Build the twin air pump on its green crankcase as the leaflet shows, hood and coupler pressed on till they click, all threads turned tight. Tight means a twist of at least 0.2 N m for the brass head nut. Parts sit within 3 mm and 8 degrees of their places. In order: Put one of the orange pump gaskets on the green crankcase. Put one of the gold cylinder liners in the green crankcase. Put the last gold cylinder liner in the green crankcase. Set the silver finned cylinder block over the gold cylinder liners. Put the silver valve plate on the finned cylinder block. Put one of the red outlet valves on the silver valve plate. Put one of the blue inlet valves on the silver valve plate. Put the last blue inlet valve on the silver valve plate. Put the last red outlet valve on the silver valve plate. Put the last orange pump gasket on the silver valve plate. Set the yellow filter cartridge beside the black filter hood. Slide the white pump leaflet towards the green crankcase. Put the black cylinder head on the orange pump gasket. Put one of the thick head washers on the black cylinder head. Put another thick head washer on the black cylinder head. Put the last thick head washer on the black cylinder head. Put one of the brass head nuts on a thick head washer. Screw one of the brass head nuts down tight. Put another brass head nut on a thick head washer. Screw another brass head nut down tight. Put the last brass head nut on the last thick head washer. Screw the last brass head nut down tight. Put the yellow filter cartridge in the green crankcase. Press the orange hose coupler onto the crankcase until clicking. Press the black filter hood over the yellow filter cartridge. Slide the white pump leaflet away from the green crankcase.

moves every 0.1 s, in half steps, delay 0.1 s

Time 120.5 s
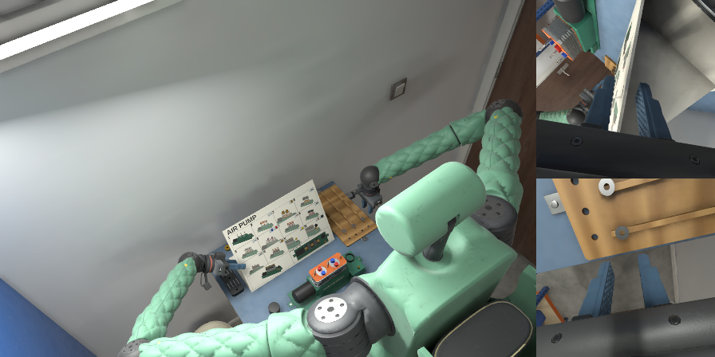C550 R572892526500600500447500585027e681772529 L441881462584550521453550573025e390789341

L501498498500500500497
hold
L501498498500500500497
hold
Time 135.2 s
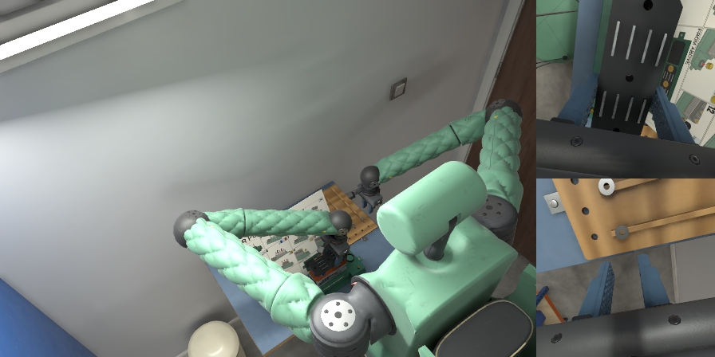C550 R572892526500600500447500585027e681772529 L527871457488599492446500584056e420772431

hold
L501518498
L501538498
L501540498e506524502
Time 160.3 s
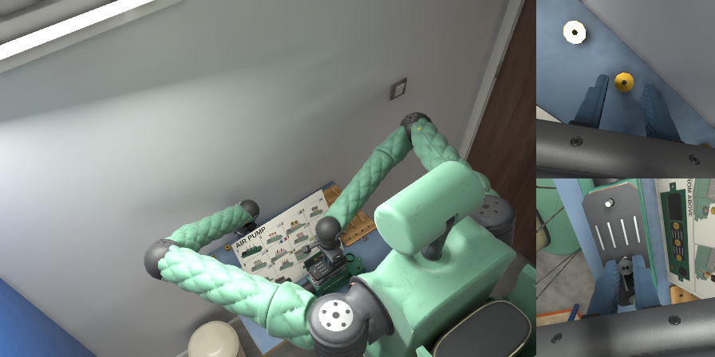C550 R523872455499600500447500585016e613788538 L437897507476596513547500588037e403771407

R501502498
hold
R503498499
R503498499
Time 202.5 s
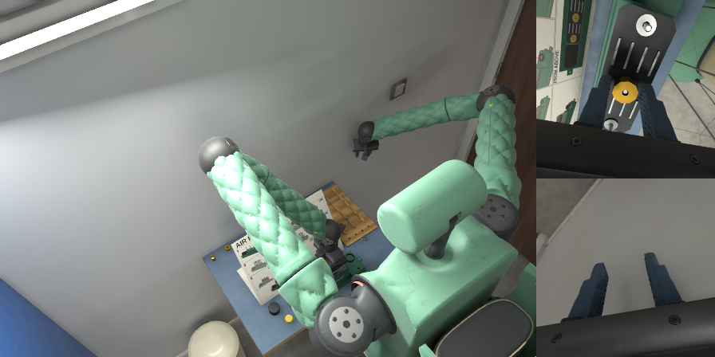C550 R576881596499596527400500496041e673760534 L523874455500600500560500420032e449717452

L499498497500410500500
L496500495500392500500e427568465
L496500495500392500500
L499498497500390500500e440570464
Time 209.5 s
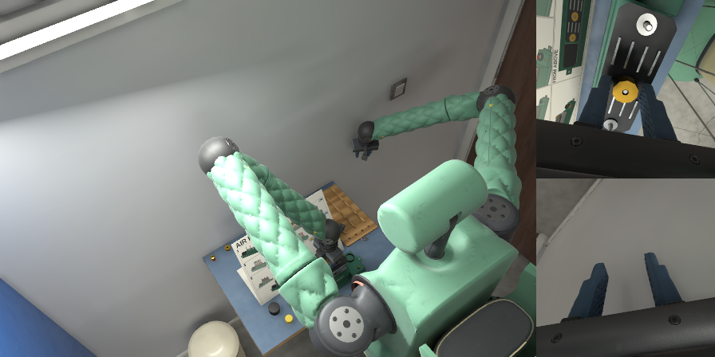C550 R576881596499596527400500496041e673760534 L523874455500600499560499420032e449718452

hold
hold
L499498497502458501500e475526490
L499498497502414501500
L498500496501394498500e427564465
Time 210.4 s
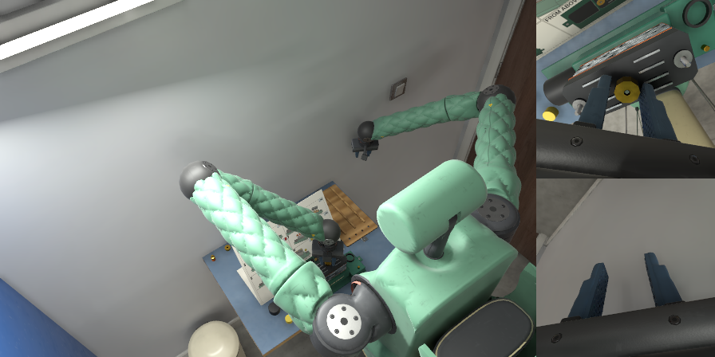C550 R576881596499596527400500496041e673760534 L523874455500600500600500496032e432734443

L502498497500394500500e457562467
L499500497500392500500
L497498498500394500500
L498498496500396500500e469566464
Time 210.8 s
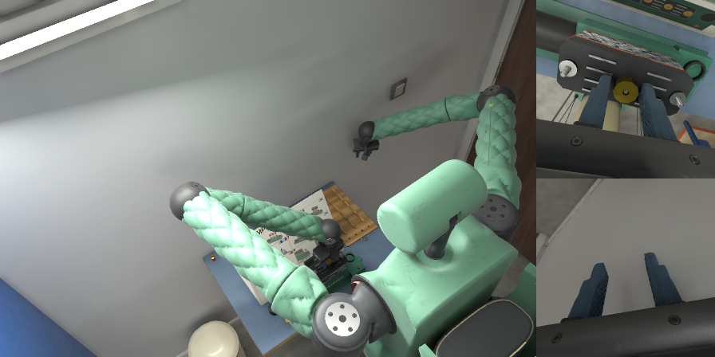C550 R576881596499596527400500496041e673760533 L523874455500600500574500567032e422747436

L501498496502394501500e471558468
L502498497502392501500
L501498498501392498500e477566463
L499500497501394498500
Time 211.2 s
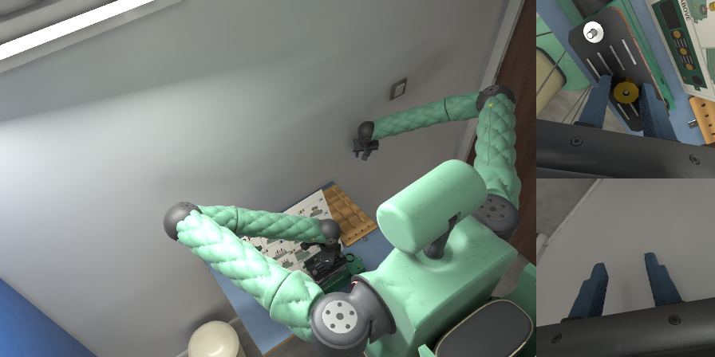C550 R576881596499596527400500496041e673760534 L523874455500600500506500600032e416760428

L498498496502396501500e483558467
L499498497500396500500
L499498497500394500500e490558469
L501500496500394500500
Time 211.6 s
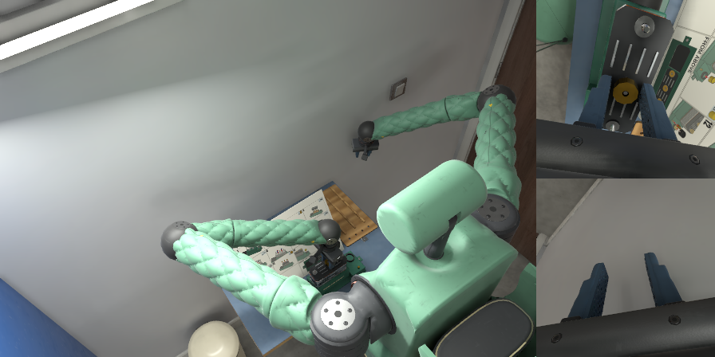C550 R576881596499596527400500496041e673760534 L523874455500600500435500576032e412773420

L499500497500394500500e492556468
L499498497502396501500
L499498497502394501500e497556469
L501498496500392500500
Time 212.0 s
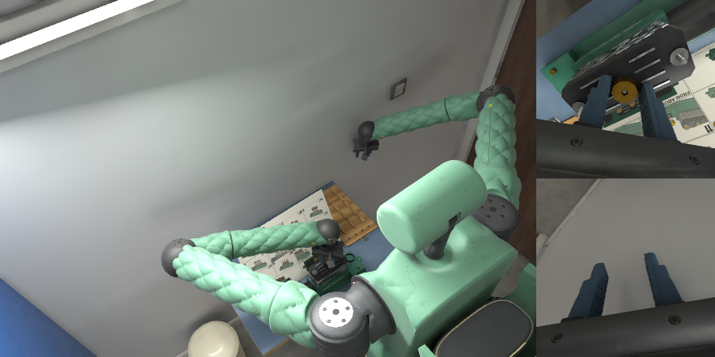C550 R576881596499596527400500496041e673760533 L523874455500600500400500509032e410785413

L499498497500392500500e501556469
L499498497500396500500
L499498497502404501500
L499500497500436500500e505534482
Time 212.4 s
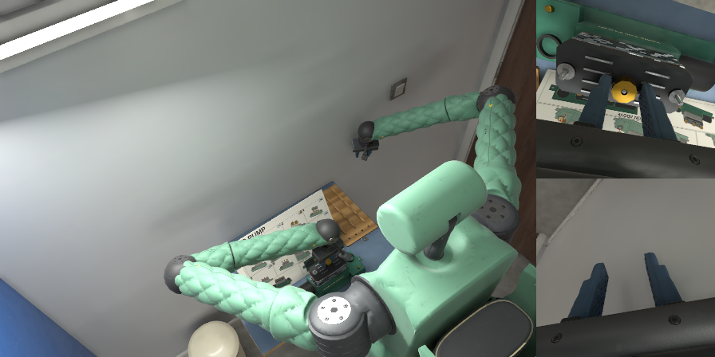C550 R576881596499596527400500496041e673760533 L523874455500600500429500430032e410801404

hold
hold
L499498497502500501468
hold
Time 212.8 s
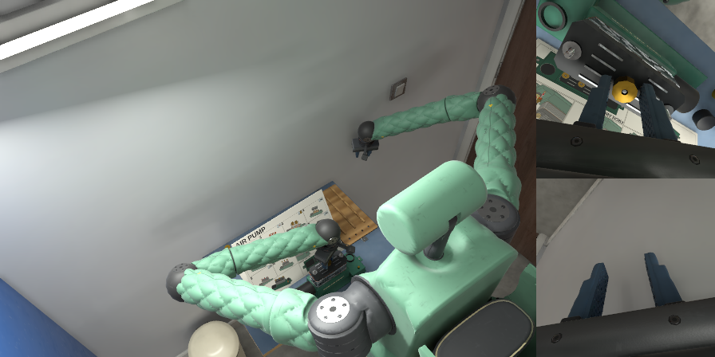C550 R576881596499596527400500496041e673760534 L523874455500600499443500418032e410802403

hold
hold
hold
hold
L501498496500544500500
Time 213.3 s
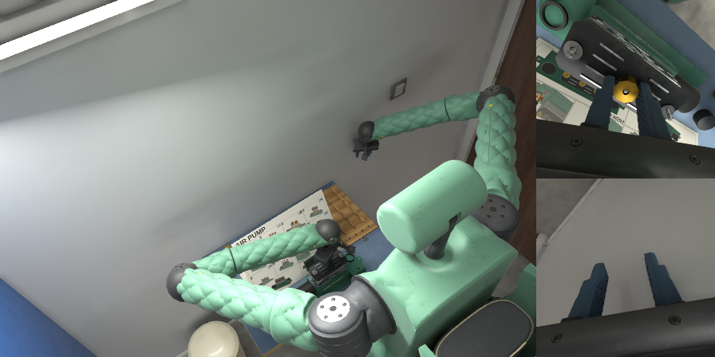C550 R576881596499596527400500496041e673760534 L523874455500600500443500418024e410802403

L501498496500586500500e498452532
L501498496500604500500
L499498494500610500500e499436538
L499498494500610500500
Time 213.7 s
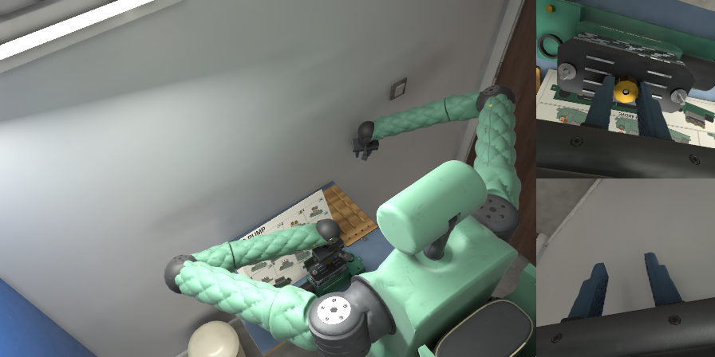C550 R576881596499596527400500496041e673760534 L523874455500600500411500454024e410794408

L499498494500608500500
L499498494500606500500e506438538
L497498493500610500500
L497498493500608500500
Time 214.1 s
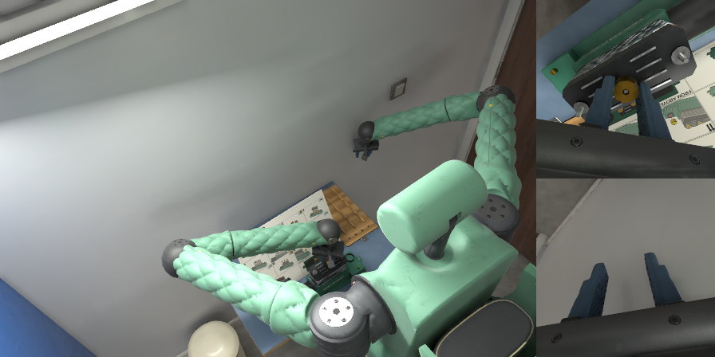C550 R576881596499596527400500496041e673760534 L523874455500600500404500529024e410782415

L497498493500610500500e513436538
L497498493500608500500
L496498495500608500500
L496498495502610501500e524434540
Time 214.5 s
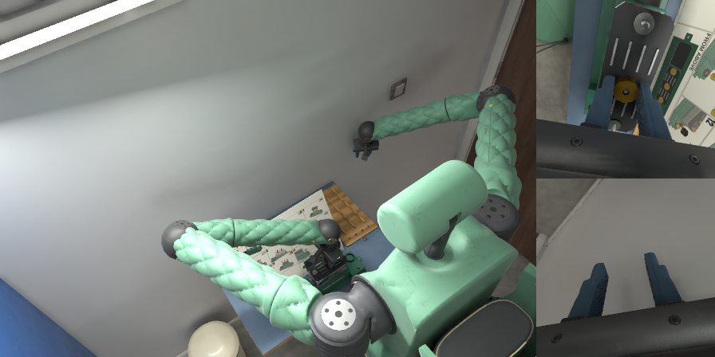C550 R576881596499596527400500496041e673760534 L524874455501600500452500588024e413770423

L496498495502608501500
L496498495502608501500
L496498495502610501500e531438540
L498498496502610501500
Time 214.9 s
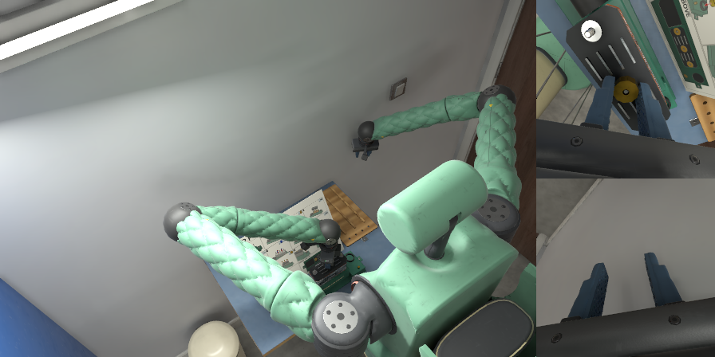C550 R576881596499596527400500496041e673760534 L524874455501600500528500596024e417757430

L497498498502610501500e543432543
L498498496502608501500
L499498497500608500500e549430542
L499498494499606502500
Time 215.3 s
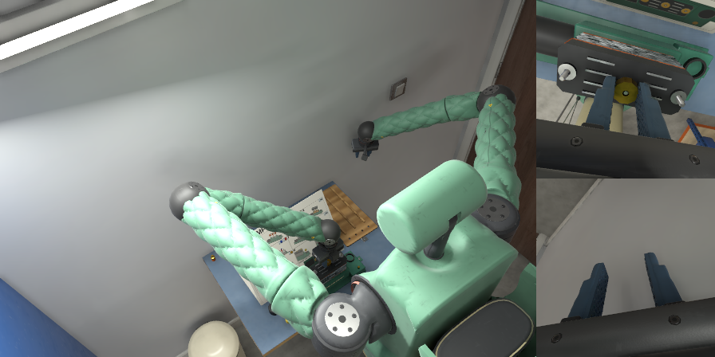C550 R576882596499596527400500496041e673760534 L523874455500600500588499548023e425743438

L498498496502604501500
L499498497502566501500
L498498496500532500500
hold
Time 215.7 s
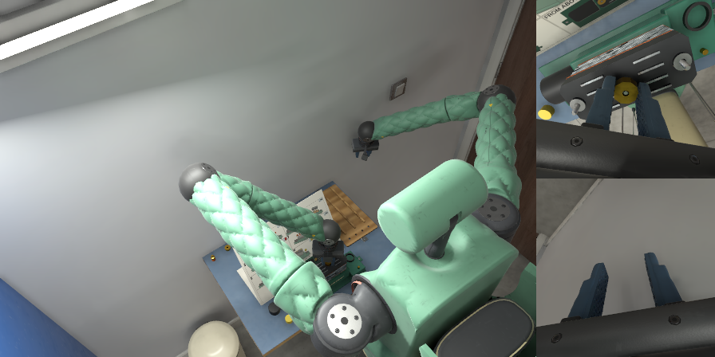C550 R576882596499596527400500496041e673760534 L523874455500600500599500488024e433733444

hold
L499498494500504500511
hold
hold
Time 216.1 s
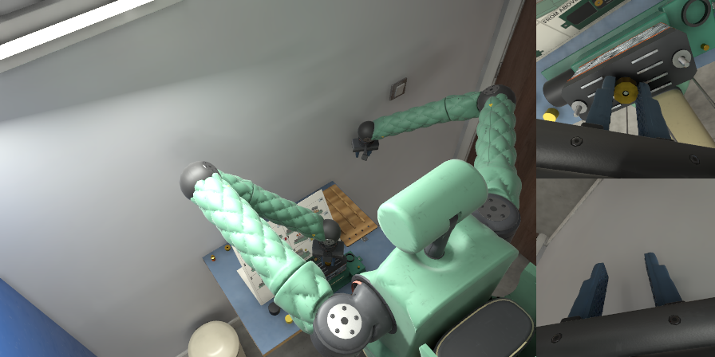C550 R576881596499596527400500496041e673760534 L523874455500600500599500485024e433732444

hold
R501492496 L501496498
R499472494 L501486498
R496446488 L499474497e487496487
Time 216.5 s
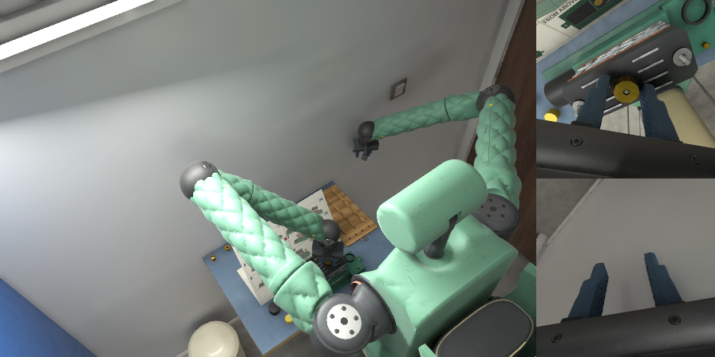C550 R576881596499596527400500496041e673759533 L523874455500600500599500483035e433732445

R485432466 L493458500e466504468
R473432441 L482448502502496501500e444506450
R462448417 L457444514504490501500e420526422
R458464402 L434446523506486499500e411526404
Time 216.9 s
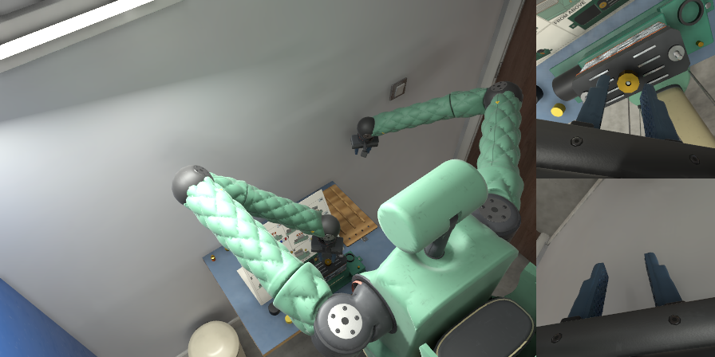C550 R573870590499596528400500496041e677755532 L522867456500600500599500484035e427731438

R453478394 L417446531507482500500e421502403
R454478397 L414444534507482500500e427506400
R456482401 L416446535507482500500e438502405
R454480399 L414446534507482500500e452484414
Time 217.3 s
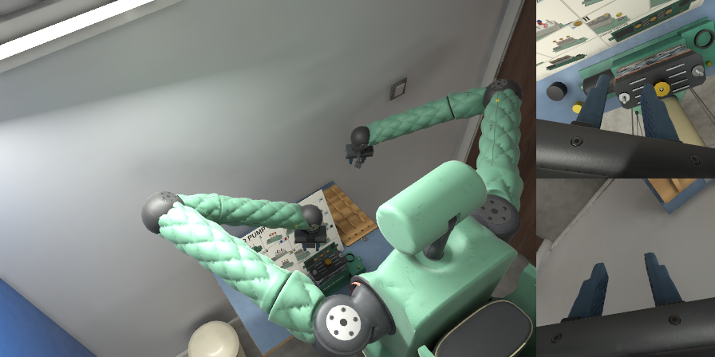C550 R564864569499596528400500496041e676753533 L506855462500600505600500496035e409733417

R447476404 L414444534509482501500e465468426
R437476404 L409446535508480503500e469470428
R428478413 L407456534506480502500e475480437
R415476421 L403462536507480500500e479486442
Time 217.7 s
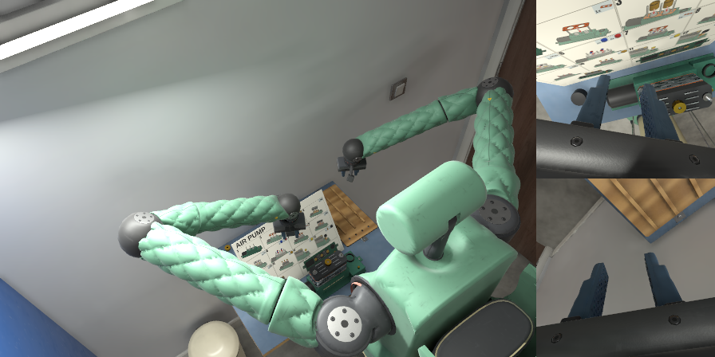C550 R553860549499596528400500497041e668753536 L488844470498599510600501509035e400728399

R407476435 L399470538509480501500e481492449
R403476444 L399478538508480503503e482498454
R398476458 L398486540508480503500e487508465
R395474470 L399494538508480503500e489512473
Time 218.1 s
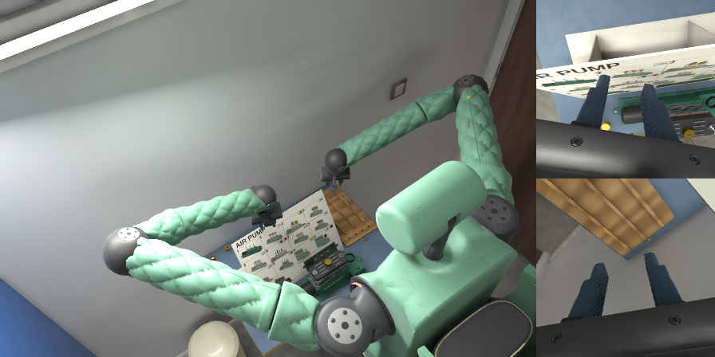C550 R534855535499596528400500497041e649752541 L467838478496599515597500524038e395725386

R390476481 L399504538508480503500e489526481
R391478490 L402512538508480503500e485554480
R390478496 L401520540509480504500e485560483
R389478500 L402526538509482504500
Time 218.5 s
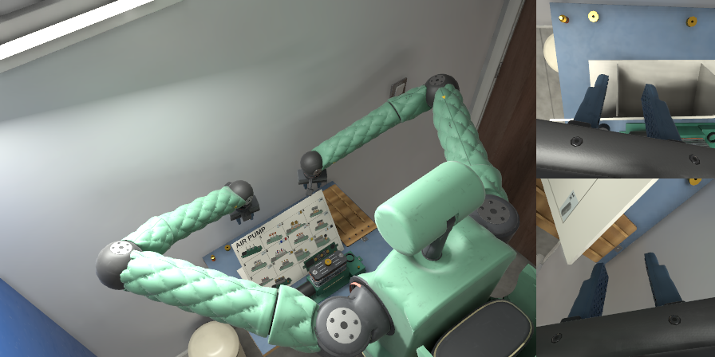C550 R511851531499596527400500497041e626751543 L446839487492598519593500537038e392729378

R391486501 L411536536507484504500
R393502501 L420552533505484503500
R408530501 L439570526505486503500
R422560501e404548481 L455584520505490503500e506552541
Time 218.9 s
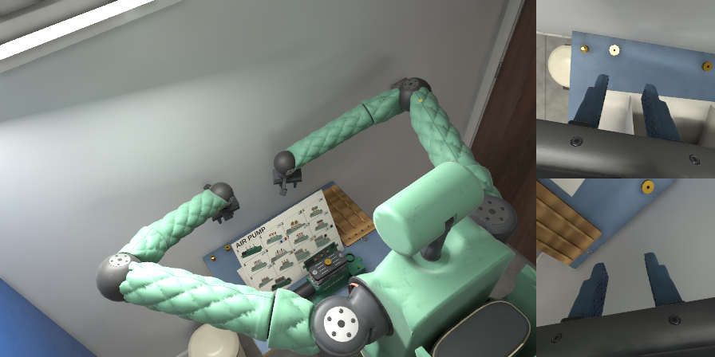C550 R487849531500596527400501497041e604752542 L425847494488597522587500549038e390738376

R451586501 L475594512e509558544
R477602499 L489602505502498501500e510562546
R496610499 L500606500e510566546
R503610499 L506604499
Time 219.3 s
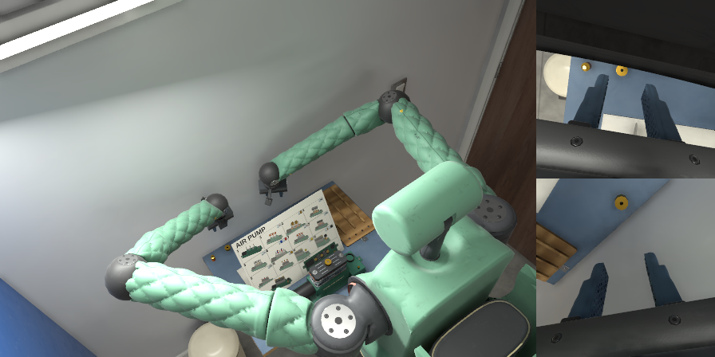C550 R475866531500596527400501497041e590762539 L418868497486596523585500553038e391748382

R506606499 L506598499
R503598499 L504590498
R503582499 L502574497e513568523
R504564498 L504560498e511570512
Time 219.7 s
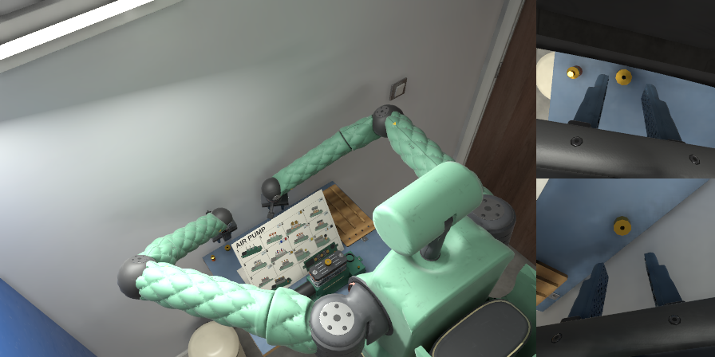C550 R475888532499596527400500497041e586776536 L418889498486596523585500553038e393760388

R504538498 L503538499e511556512
R504522498 L504522498
hold
R503500499
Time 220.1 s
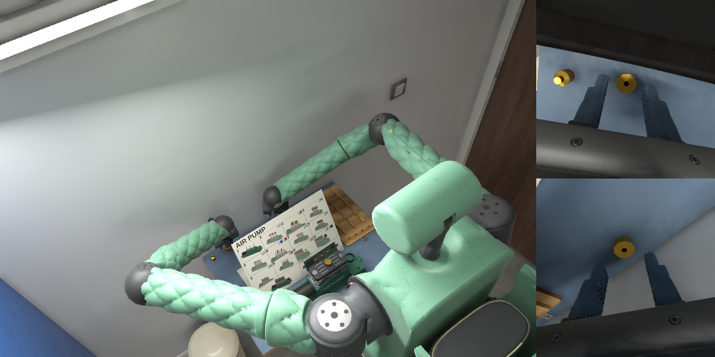C550 R475899531499596527400500497041e584782534 L418899497486596523585500553038e394769388

hold
L503498499
hold
hold
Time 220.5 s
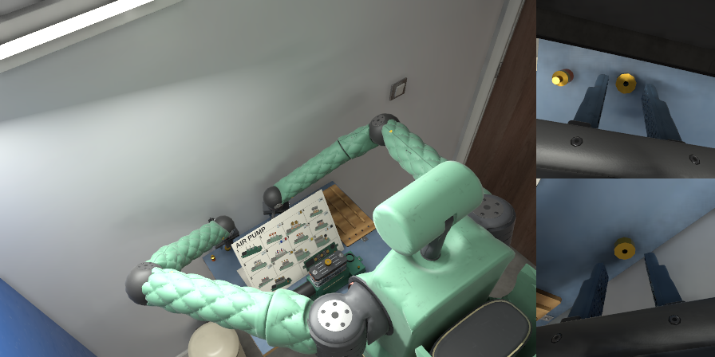C550 R475899532499596527400500496041e584782534 L418899497486596523585500553038e394770388

R504498501 L506496499
hold
hold
hold
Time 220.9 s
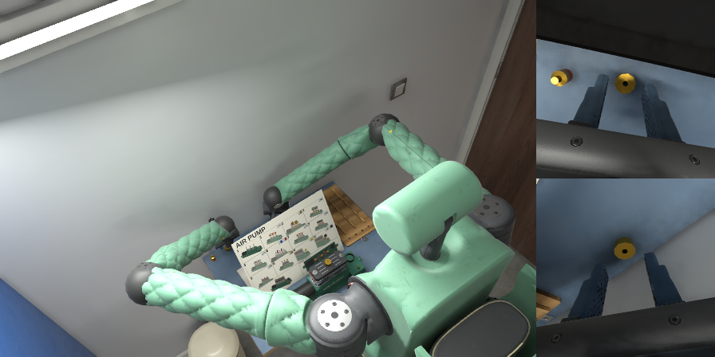C550 R475899532499596527400500496041e584782534 L418899498486596523585500553038e394770388

R503500499500492500500 L503496499
R503502499497484501500
R503506499496476499500
R502508501494470498497
